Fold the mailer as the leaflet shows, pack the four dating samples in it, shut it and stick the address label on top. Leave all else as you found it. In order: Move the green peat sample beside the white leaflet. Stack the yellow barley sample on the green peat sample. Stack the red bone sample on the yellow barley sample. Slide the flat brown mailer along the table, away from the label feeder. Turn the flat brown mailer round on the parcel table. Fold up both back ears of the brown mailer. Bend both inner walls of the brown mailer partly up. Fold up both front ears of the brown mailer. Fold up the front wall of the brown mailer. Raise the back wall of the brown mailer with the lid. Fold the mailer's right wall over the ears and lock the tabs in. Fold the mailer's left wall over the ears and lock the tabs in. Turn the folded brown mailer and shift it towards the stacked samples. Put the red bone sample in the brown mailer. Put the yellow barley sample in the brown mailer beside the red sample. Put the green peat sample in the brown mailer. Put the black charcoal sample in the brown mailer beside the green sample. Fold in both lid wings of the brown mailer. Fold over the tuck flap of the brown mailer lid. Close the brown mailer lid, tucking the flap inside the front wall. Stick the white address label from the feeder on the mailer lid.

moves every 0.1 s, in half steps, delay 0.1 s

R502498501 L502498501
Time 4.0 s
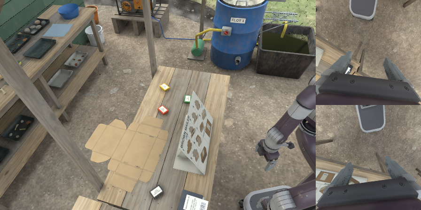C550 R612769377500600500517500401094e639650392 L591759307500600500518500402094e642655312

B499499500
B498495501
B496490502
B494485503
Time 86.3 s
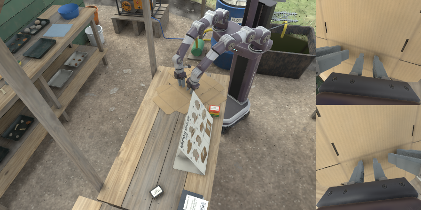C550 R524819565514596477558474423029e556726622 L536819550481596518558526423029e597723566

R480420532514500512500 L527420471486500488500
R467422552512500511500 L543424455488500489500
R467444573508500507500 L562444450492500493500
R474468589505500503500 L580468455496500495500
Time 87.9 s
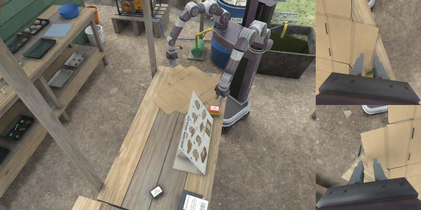C550 R507813623503600491560491421029e547705649 L587813518492600504560508421029e621703550

hold
R502498501
R500498496500500500540 L496498503500500500540
R499500472502500501540 L474500506500500500540
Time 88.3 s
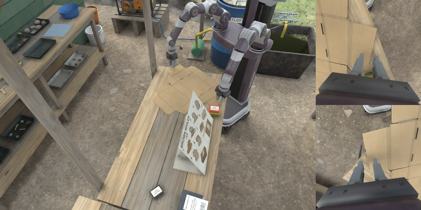C550 R507814624502600491560492421029e547705649 L588814518493600504561507421029e621703549

R501500444502500501540 L446500511498500499536
R500500420502500501518 L425500516
R500500409502500501500 L413500521
R500500404 L408500522498500499500
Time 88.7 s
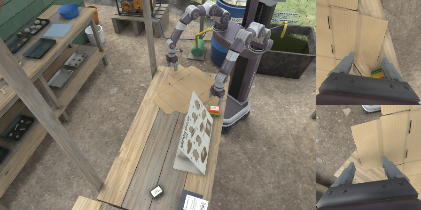C550 R507814613501600493560494421080e548708642 L577814520493600503561507421080e615707552

R502500405501500503500 L409502521
R504512418 L423514519
R506524435 L442526518
R506532464 L467532514498500499500
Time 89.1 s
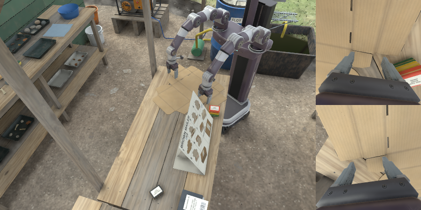C550 R506816593500600495561496421080e550718631 L558816524495600502561505421080e605716556

R506530485500500500500 L488530509
R507518492 L495518509
R508504493499500502500 L496504511
R509502491 L492504514
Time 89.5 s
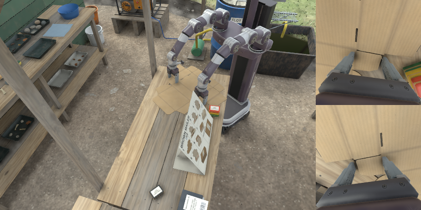C550 R507821587500600495561496421080e550726628 L553822526496600501561504421080e602723558

R510504490 L492504514
R508508493 L493508512
R507510495 L494510511
R507510495 L494510511
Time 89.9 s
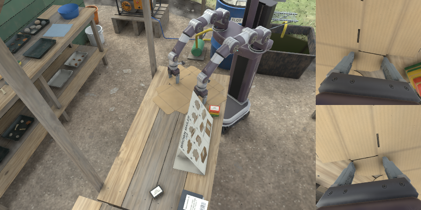C550 R508821586500600495561497420081e551726627 L553822527496600501561503421081e601724559

hold
hold
R507512495500500500500 L493512512
L493512512501500503500
R508496493496500498500 L493496512503500504500
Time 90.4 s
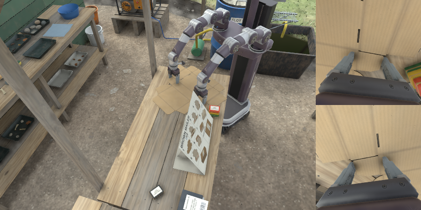C550 R508821586499600496561497420081e551726627 L553822527496600501561503421081e601724559

R509476491495500497500 L491476513506500506500
R512452486493500496500 L488452518506500506500
R520438479493500496500 L486438526506502506507
R532440467493500496500 L478442540
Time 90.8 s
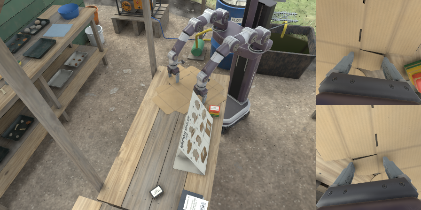C550 R508817585500600494561495421083e552722628 L551817528495600502561504421083e602720559

R539454458494500494500 L470456547509500505500
R538470452 L464470549507500504510
R537480454496500495500 L463478546
R524488472 L478488531503500504490
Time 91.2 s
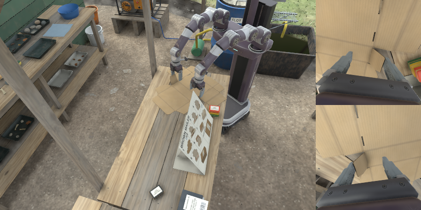C550 R515807577502600492560492421080e556716625 L546807537492600505560509421091e601714564

hold
hold
R502498501
hold
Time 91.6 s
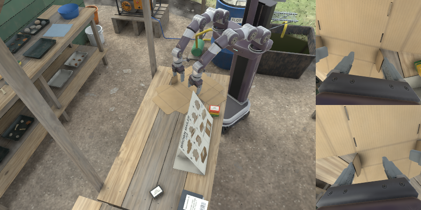C550 R518805573503599490560490421080e557716623 L543806541491599506560511421081e600713566

hold
hold
R501498503500500500460 L502498501500500500460
R501498503500500500460 L502498501500500500460
R502498501500500500460 L501498503500500500460
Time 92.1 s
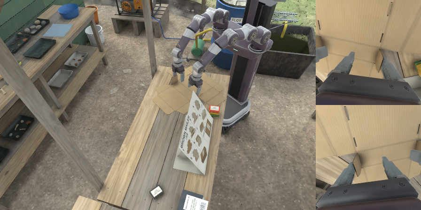C550 R518805573504599490560490421080e557716623 L543806540491599507560511421063e600713566

L503498504500500500481
hold
hold
R504498502498500499479
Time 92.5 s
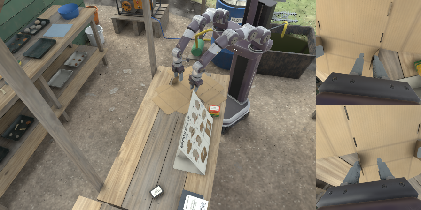C550 R518805573504599490560490421040e557716623 L543806541491599507560511421029e600713566

hold
hold
hold
R510506490496500498500 L490506510504500502500
R526522469489500492500 L471520528511500508500
